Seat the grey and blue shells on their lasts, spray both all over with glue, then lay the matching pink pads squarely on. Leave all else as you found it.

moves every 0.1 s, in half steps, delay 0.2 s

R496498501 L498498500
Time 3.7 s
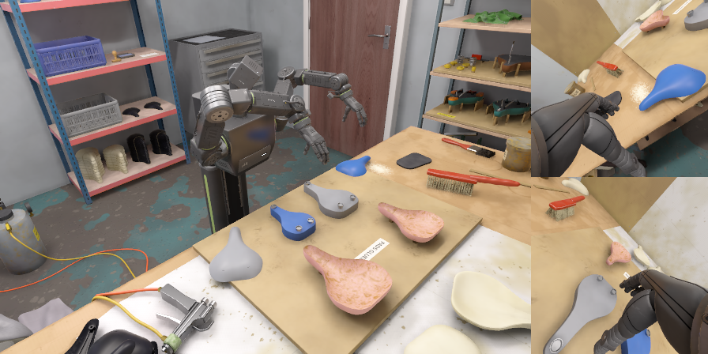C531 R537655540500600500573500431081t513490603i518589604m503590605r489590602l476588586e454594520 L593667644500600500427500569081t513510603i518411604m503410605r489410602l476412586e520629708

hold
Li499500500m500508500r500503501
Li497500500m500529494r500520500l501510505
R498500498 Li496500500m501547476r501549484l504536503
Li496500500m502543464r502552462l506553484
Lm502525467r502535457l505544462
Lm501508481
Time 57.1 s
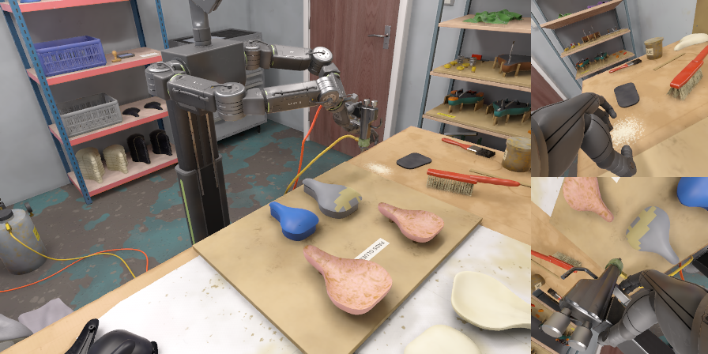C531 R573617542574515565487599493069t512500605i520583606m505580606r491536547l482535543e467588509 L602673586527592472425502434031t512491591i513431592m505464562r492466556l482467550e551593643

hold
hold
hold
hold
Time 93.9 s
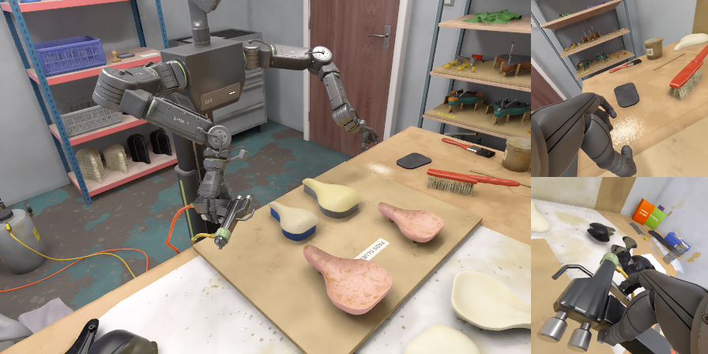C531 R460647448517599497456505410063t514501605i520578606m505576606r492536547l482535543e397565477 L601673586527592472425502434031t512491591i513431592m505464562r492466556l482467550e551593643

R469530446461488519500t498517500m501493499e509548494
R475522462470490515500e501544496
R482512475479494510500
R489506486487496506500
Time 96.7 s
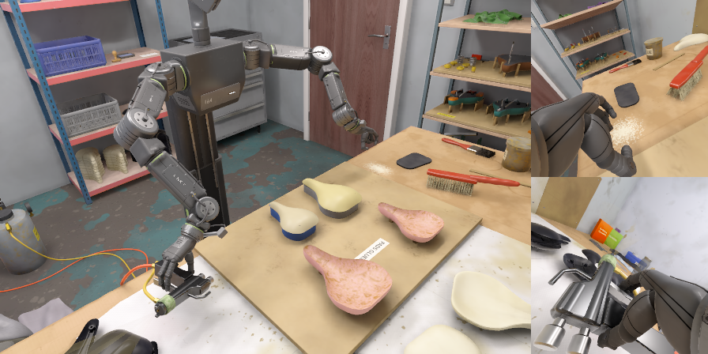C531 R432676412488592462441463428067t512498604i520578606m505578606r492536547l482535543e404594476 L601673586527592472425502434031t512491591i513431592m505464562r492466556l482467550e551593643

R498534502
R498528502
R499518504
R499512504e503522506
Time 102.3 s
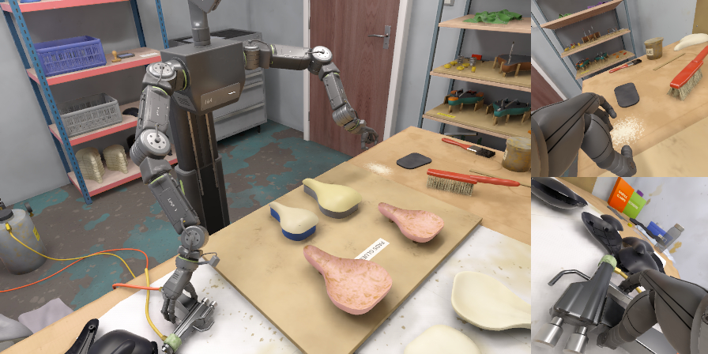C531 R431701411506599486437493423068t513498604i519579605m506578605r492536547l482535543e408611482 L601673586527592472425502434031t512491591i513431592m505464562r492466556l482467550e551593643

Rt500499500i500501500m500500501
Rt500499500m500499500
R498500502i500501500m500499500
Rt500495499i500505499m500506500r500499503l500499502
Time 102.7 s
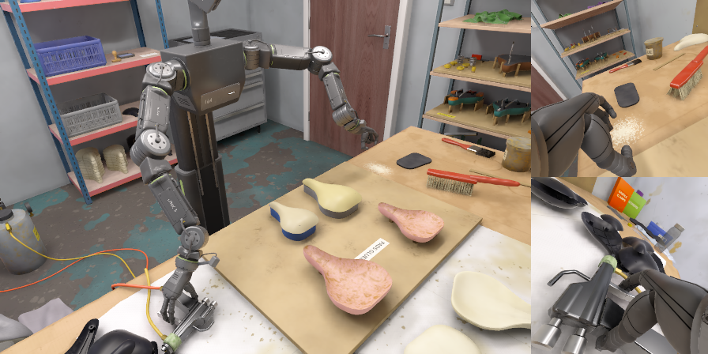C531 R431702411506599486437493423076t513494604i520582605m506583605r492536547l482535543e408611482 L601673586527592472425502434031t512491591i513431592m505464562r492466556l482467550e551593643

Rt500494499i500507499m499508500
Rr500498506l501498505
Rt500499500i500502500m499502500r500500503l500499503
Rr500500503l500500503
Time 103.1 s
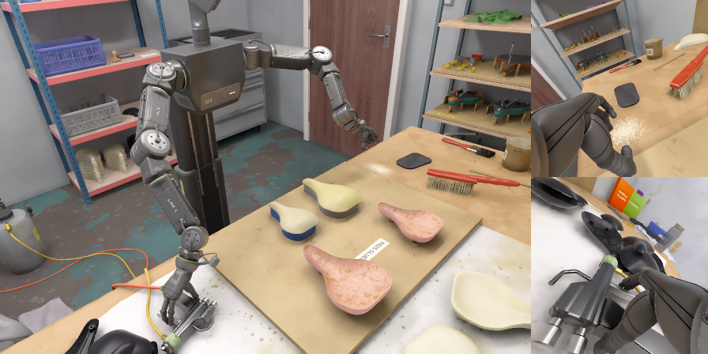C531 R431702411506599486437493422081t513488603i520589604m506590606r492535549l482534545e408612482 L601673586527592472425502434031t512491591i513431592m505464562r492466556l482467550e551593643

Rt500502501m500499500r500500502l500500501
R498494502t500502501l500500501
R498486502l500500501
R498466502r500500501
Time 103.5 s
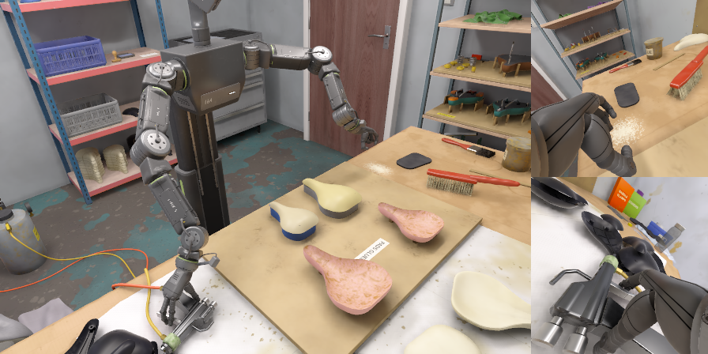C531 R431702411506599486437493422081t513488603i520588605m505590605r492535553l482533548e408612482 L601673586527592472425502434031t512491591i513431592m505464562r492466556l482467550e551593643

R498442502r500500501l501500501
R498414502e456434477
R498386502r500499501
R498374502
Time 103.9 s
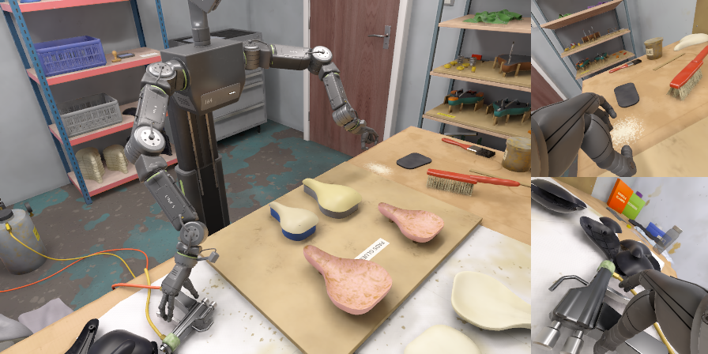C531 R431698411506599486437493423081t513490603i520588605m505590605r492534554l482533549e405608480 L601673586527592472425502434031t512491591i513431592m505464562r492466556l482467550e551593643

R498372502l500500501
R498390502
R498416502
R498444502
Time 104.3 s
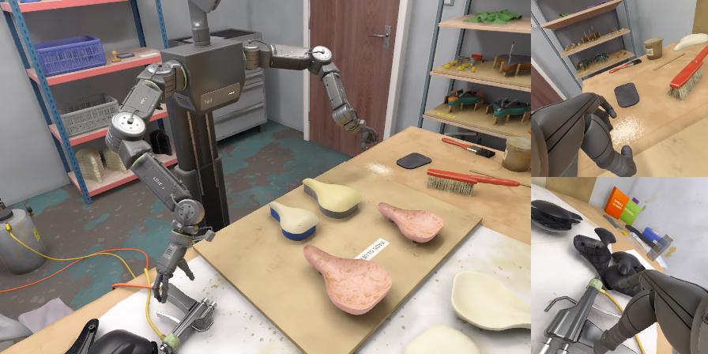C531 R431677411506599486437493423081t513490603i520588605m505590605r492534555l482533550e395596477 L601673586527592472425502434031t512491591i513431592m505464562r492466556l482467550e551593643

hold
hold
hold
hold
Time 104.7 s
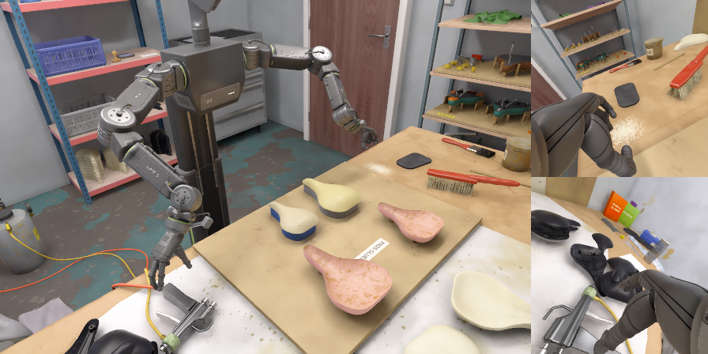C531 R431668411506599486437493422081t513490603i520588605m505590605r492534555l482533550e390591477 L601673586527592472425502434031t512491591i513431592m505464562r492466556l482467550e551593643

hold
B503502500
B510510500
B520520500
B530529500
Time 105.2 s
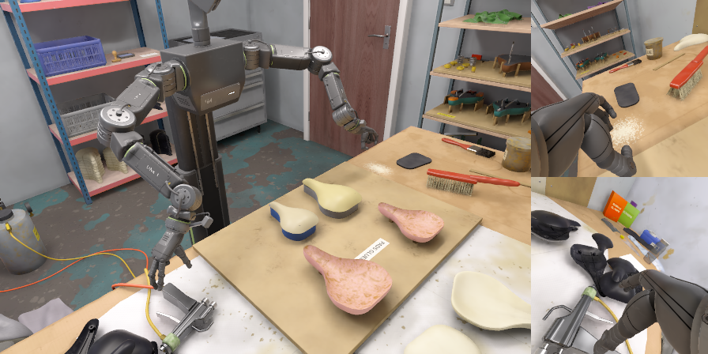C531 R431668411506599486437493422081t513490603i520588605m505590605r492534555l482533550e391591477 L601672586527592472425502434031t512491591i513431592m505464562r492466556l482467550e551593643

B538536500
B542540500
B542541500
B539538500
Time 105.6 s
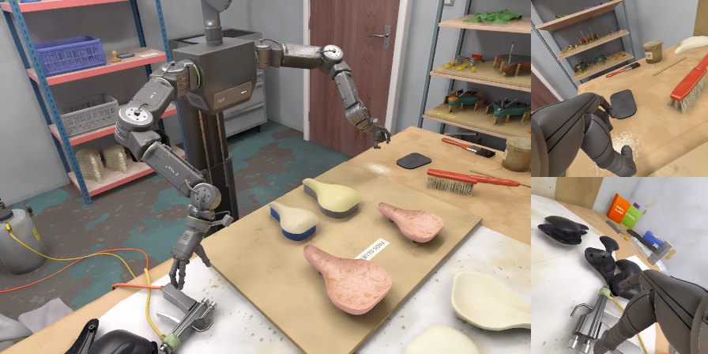C531 R448668411506599486437493422081t513490603i520588605m505590605r492534555l482533550e407591477 L618672586528592472425502434031t512491591i513431592m505464562r492466556l482467550e568593643

B534533500
B526525500
B515515500
hold
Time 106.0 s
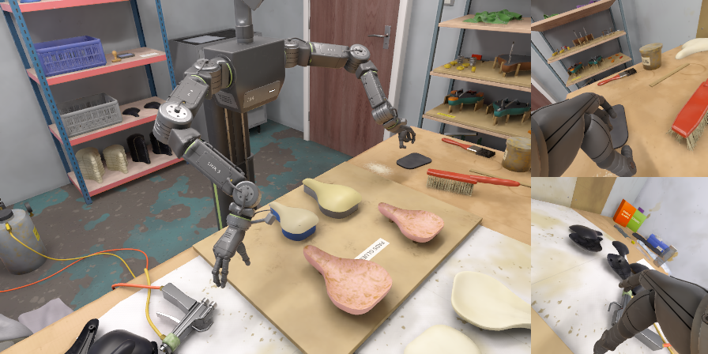C531 R473668411505599486437492423081t513490603i520588605m505590605r492534555l482533550e430591477 L643673586527592472425502434031t512491591i513431592m505464562r492466556l482467550e591593643

hold
hold
hold
hold
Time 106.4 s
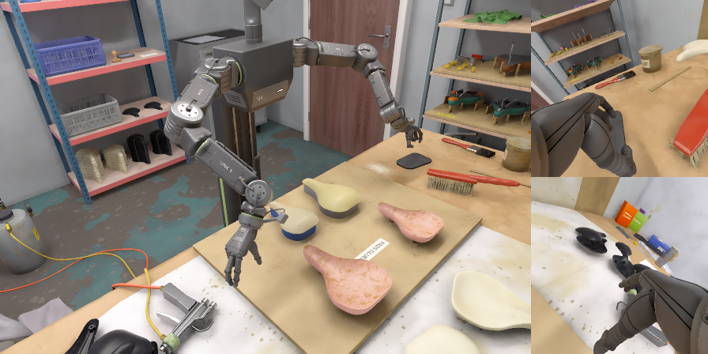C531 R477668411506599486437493423081t513490603i520588605m505590605r492534555l482533550e435591478 L647673586527592472425502434031t512491591i513431592m505464562r492466556l482467550e597593644

hold
hold
hold
hold
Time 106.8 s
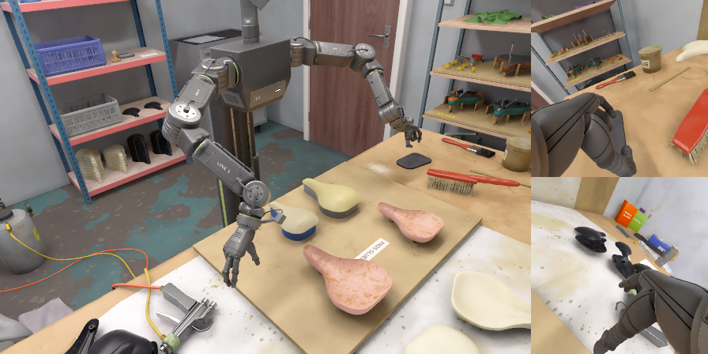C531 R477668411506599486437493422081t513490603i520588605m505590605r492534555l482533550e436591477 L647673586527592472425502434031t512491591i513431592m505464562r492466556l482467550e597593643

hold
hold
hold
Li500499500
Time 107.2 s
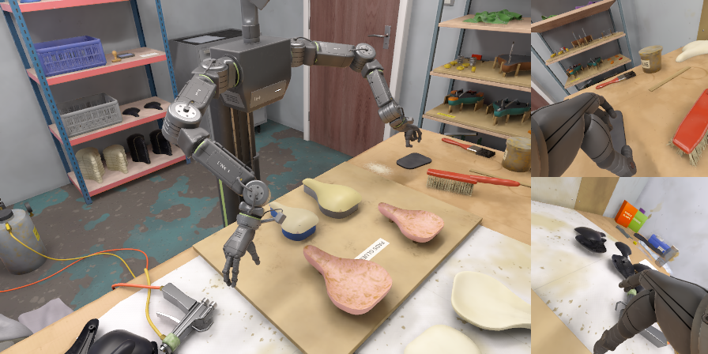C531 R477668411506599486437493423081t513490603i520588605m505590605r492534555l482533550e436591478 L647672586527592472425502434031t512491591i513431592m505464562r492466556l482467550e597593643

Lt501502504i500496506m500500506
Lt502507510i502489511m499495521
Lt501514512i504484512m499475538
Lt499516508i506488507m500456536
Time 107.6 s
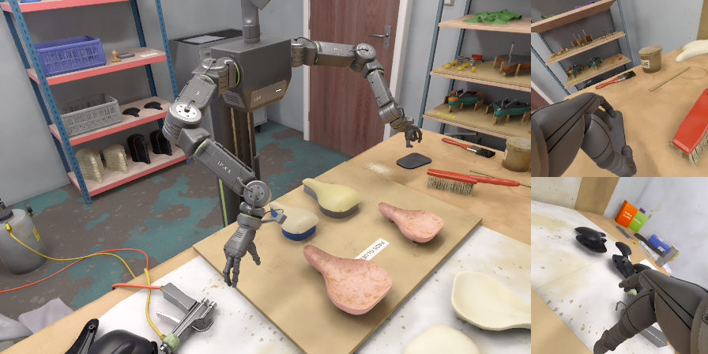C531 R477668411506599486437493422081t513490603i520588605m505590605r492534555l482533550e436591477 L647673586527592472425502434031t512491591i513431592m505464562r492466556l482467550e597593643

Lt500513503m501455522
Lt499507500i504497500m501467506
Lm501484500
hold
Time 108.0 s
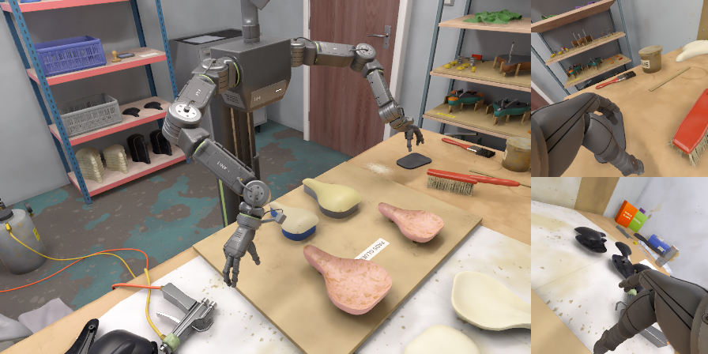C531 R477668411506599486437493423081t513490603i520588605m505590605r492534555l482533550e436591477 L647673586527592472425502434075t513508604i518414605m505426605r492466556l482467550e597593643

R498498502500498500500t500503501i500496501m500496500
R503498506498492500500t500504501i500495501m500495500 Lm500499500
R508498509496482501500t500504501i500495500
R516498513494468503500t500506500i500500499m500495500
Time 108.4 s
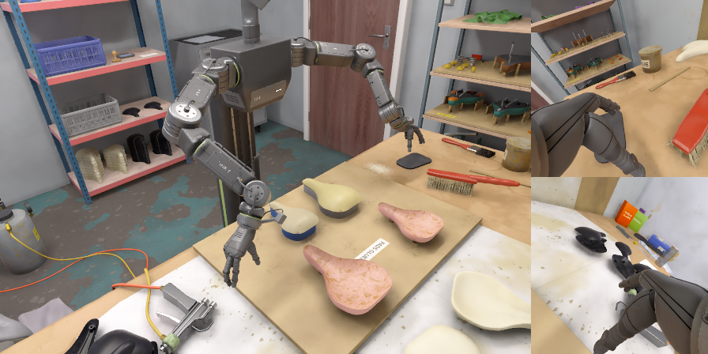C531 R477668411506599486437493422081t513490604i520587605m505589605r492534555l482533550e436591477 L647673586527592472425502434081t513511603i520411604m506411605r492466556l482467550e597593643

R523498518492454503500t500505500i500502499m500495500
R530500523491440506500i501503498
R535500527489432506500i501503498m500497500
R537500528487428506500i501503498
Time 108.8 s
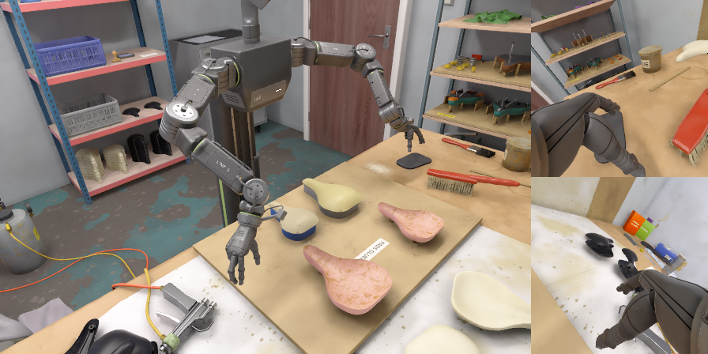C531 R479668413507599485449490414071t513497605i519579607m505583605r492534555l482533550e433590478 L647673586527592472425502434081t513511603i520411604m505410605r492466556l482467550e597593643

R539500530485428507500t500503500i500507498
R539500530485428507500t499500500i500508498e477494506
R539500530485426507500i500503498
R539500530485426507500
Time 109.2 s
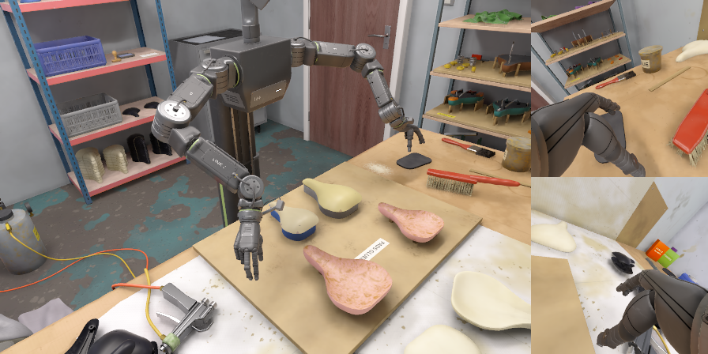C531 R485668416509598482481484403068t513499604i520579607m505580605r492534555l482533550e428590479 L647673586527592472425502434081t513511603i520411604m505410605r492466556l482467550e597593643

R538500532483428509500
R538500532483428509500t500502500i500501500
R540502532484428511500t501500500i500498500
R540502532484428511500i500497500
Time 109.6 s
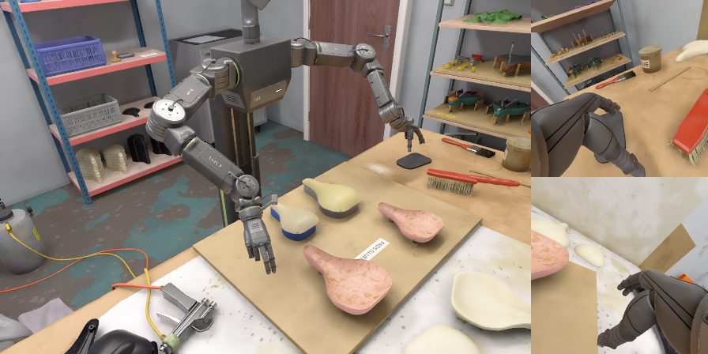C531 R492668421514596477526474407070t512499604i520582605m505580605r492534555l482533550e424589481 L647673586527592472425502434081t513511603i520411604m505410605r492466556l482467550e597593643

R540502532482428511500t500499500
R540500532482428511500
R540500532482428513500
R540500532482430515500
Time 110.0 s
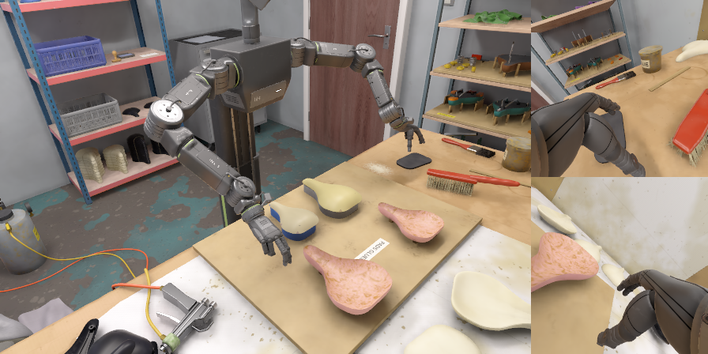C531 R499669426517595474561469427068t513499604i520580605m505580605r492534555l482533550e422590481 L647673586527592472425502434081t513511603i520411604m505410605r492466556l482467550e597593643

R542502532482430515500
R542502534482430515500
R542502534483430517500
R542500534483430517500
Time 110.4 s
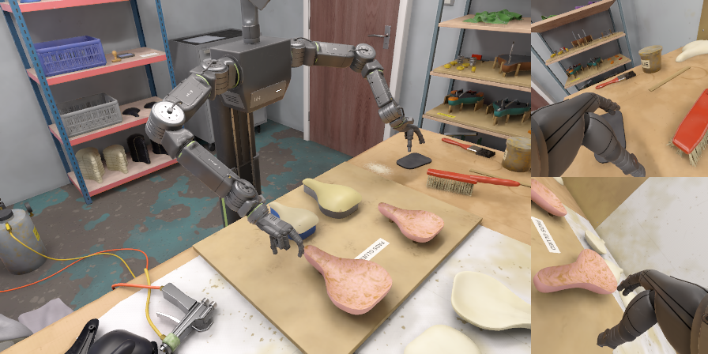C531 R506669430521594472587469460069t513499604i520580605m505580605r492534555l482533550e424591481 L647673586527592472425502434081t513511603i520411604m505410605r492466556l482467550e597593643

R542500536483430519500e537510492
R544500535485430519500e545512490
R542500536485430521500e553510489
R542502534485430521500e563506488
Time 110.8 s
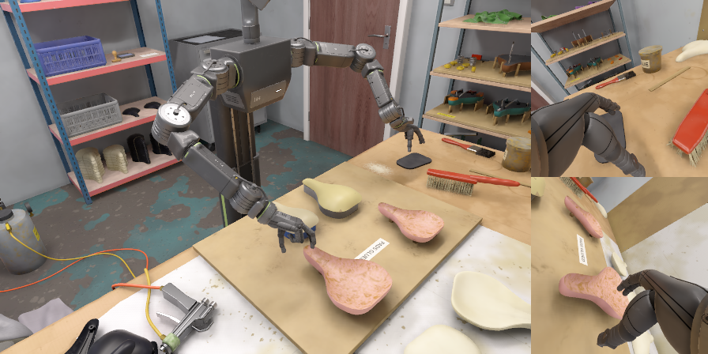C531 R513669436523593471597476500069t513499604i520580605m505580605r492534555l482533550e428592479 L647673586527592472425502434081t513511603i520411604m505410605r492466556l482467550e597593643

R542502534485430521500
R540500532487434520500
R536500531489442518500
R528498524492456513500
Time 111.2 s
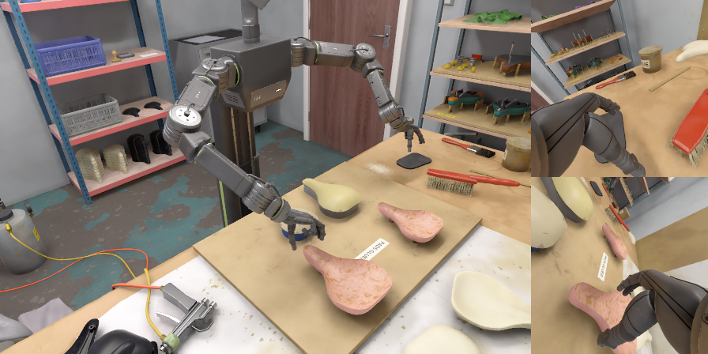C531 R520670441523593472591489539069t513499604i520580605m505580605r492534555l482533550e437594478 L647673586527592472425502434081t513511603i520411604m505410605r492466556l482467550e597593643

R519498517495470509500
hold
R503498506498492502500
hold
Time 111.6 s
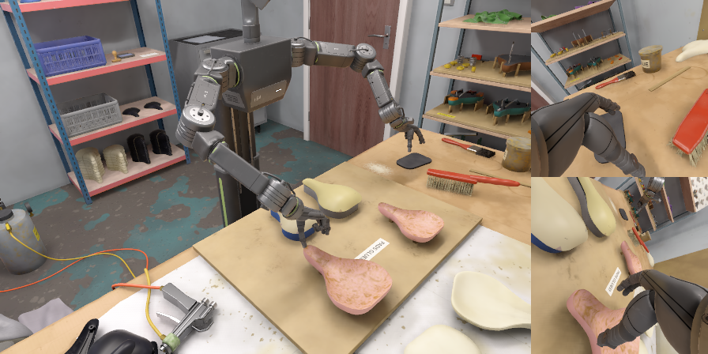C531 R526670445523594474578499563069t513499604i520580605m505580605r492534555l482533550e445594477 L647673586527592472425502434081t513511603i520411604m505410605r492466556l482467550e597593643

hold
R498512502
R496528503
R496554503
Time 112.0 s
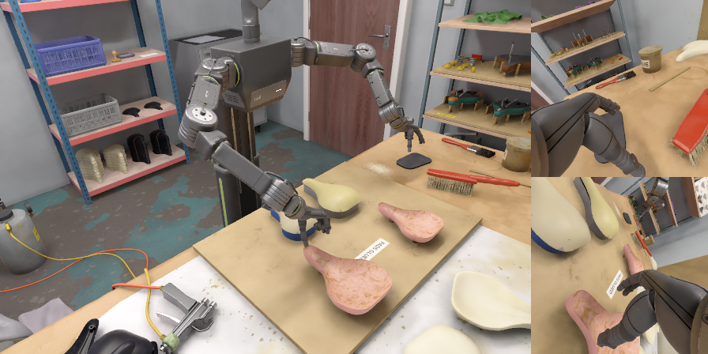C531 R526670445523594474575500566069t513499604i520580605m505580605r492534555l482533550e447594477 L647673586527592472425502434081t513511603i520411604m505410605r492466556l482467550e597593643

R494572503
R496578503
R496570503500500500500
R496552503
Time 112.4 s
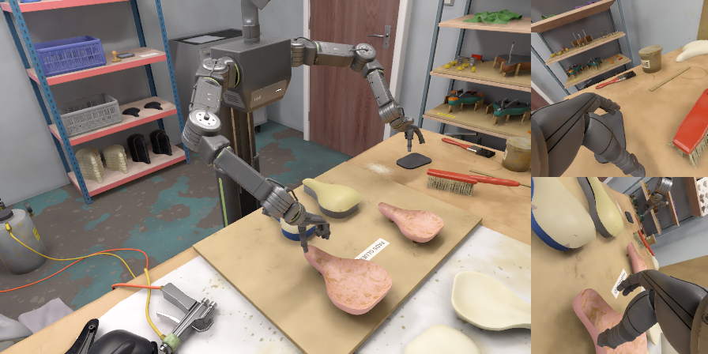C531 R526677445523594474575500566069t513499604i520580605m505580605r492534555l482533550e449598478 L647673586527592472425502434081t513511603i520411604m505410605r492466556l482467550e597593643

R498532502
R498514502500500500500
hold
R498500502
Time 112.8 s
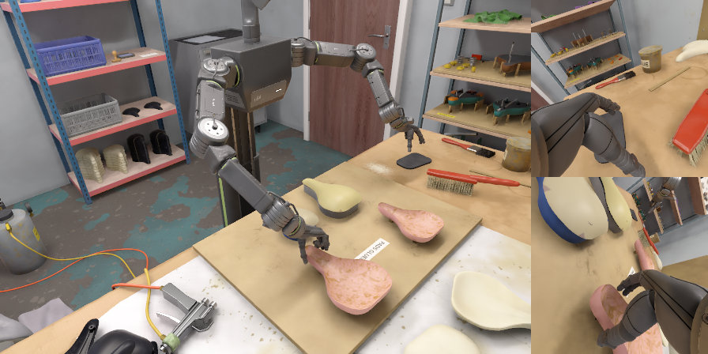C531 R526686445523594475575500566069t513499604i520580605m505580605r492534555l482533550e453605480 L647673586527592472425502434081t513511603i520411604m505410605r492466556l482467550e597593643

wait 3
Rt500503500i500497500m500497500
Rt500505500i500495500m500495500
Rt500505500i500495500
Rt500505500i500495500m500495500
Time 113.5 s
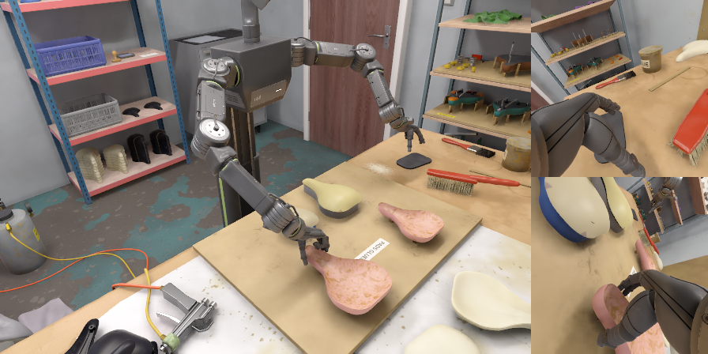C531 R526688445523594475575500566068t513499604i520579605m505579605r492534555l482533550e453605480 L647673586527592472425502434081t513511603i520411604m505410605r492466556l482467550e597593643

Rt500505500i500495500m500495500
Rt500505500i500495500m500495500
Rt500505500i500495500m500495500
Rt500505500i500495500m500495500
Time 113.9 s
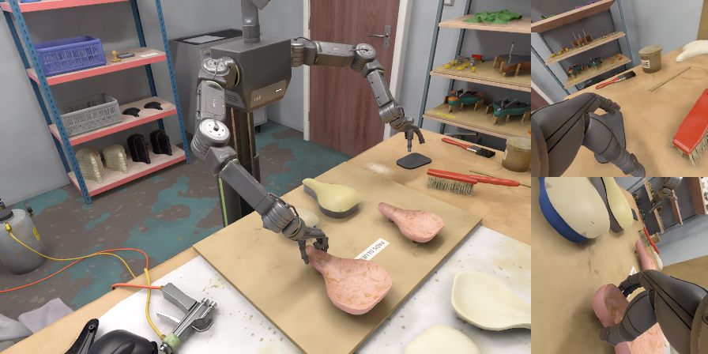C531 R526688445523594475575500566055t513505604i520573605m505573605r492534555l482533550e453605480 L647673586527592472425502434081t513511603i520411604m505410605r492466556l482467550e597593643

Rt500504500i500495500m500495500
Rt500504500i500495500m500495500
Rt500504500i500495500m500498500
Rt500499500i500495500m500500499
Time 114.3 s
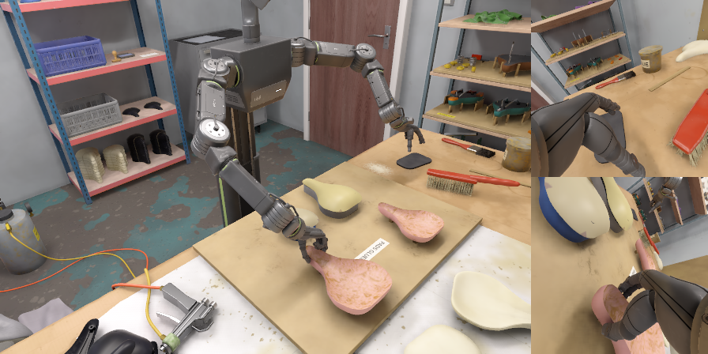C531 R526688445523594475575500566044t513511604i520567605m505567605r492534555l482533550e453605480 L647673586527592472425502434081t513511603i520411604m505410605r492466556l482467550e597593643

Rt499500500i501500500m500499500
Rt500506499i500498499m500496499l500500499
Rt501513499i499497499m500494499r500500498l500500498
Rt501516498i499494499m500493498
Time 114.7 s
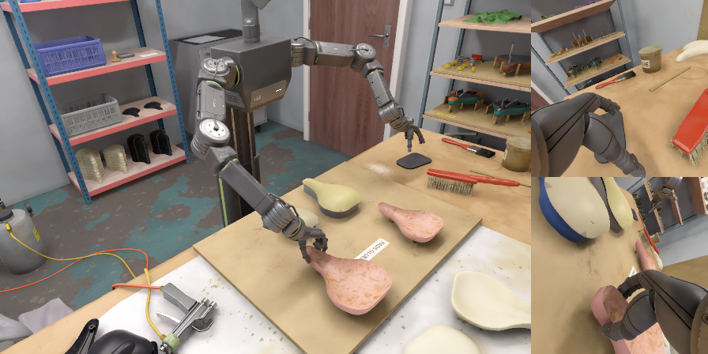C531 R526688445523594475575500566042t513510605i520563605m505566605r492534555l482533550e453605480 L647673586527592472425502434081t513511603i520411604m505410605r492466556l482467550e597593643

Rt501514498r500500497l501500498 L498496500
R498496502t501514498i500493499m500491498l501500498 L493492497498506500500
R498492502r500500498 L484482490494514501500
R498482502i499493499r500500498l500500498 L473468482490530504500
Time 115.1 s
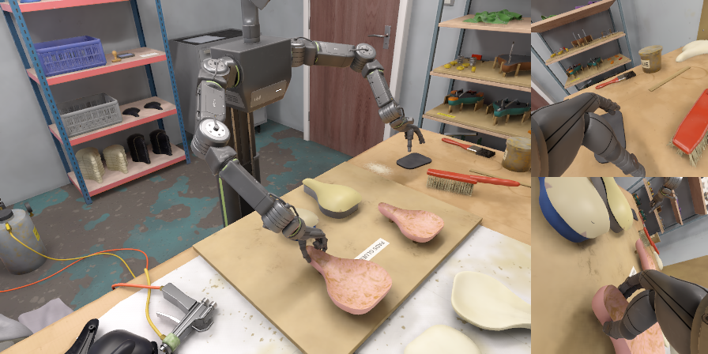C531 R526688445523594475575500566038t513513604i520563605m505565605r492533553l482533548e453605480 L647673586527592472425502434081t513511603i520411604m505410605r492466556l482467550e597593643

R498468502r500500498l500500498 L461452470485544507500
R499446506502500500500 L449440462479556510500
R502426510506504499500r500500498l500500498 L442430455475562510500
R510406525516510497500 L437424452471566511500
